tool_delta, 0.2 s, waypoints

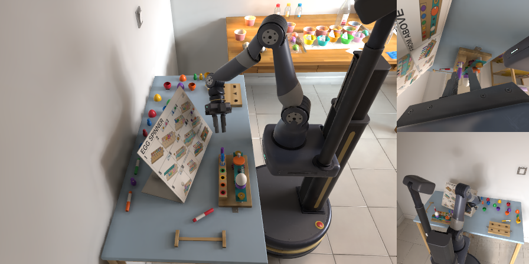R 60 840 867, 7 68 -73, 88 30 36, 25. Base. Camera 957, -3 70 71, 100 5 0

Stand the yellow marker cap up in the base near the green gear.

R525514472486513474500 B500500500
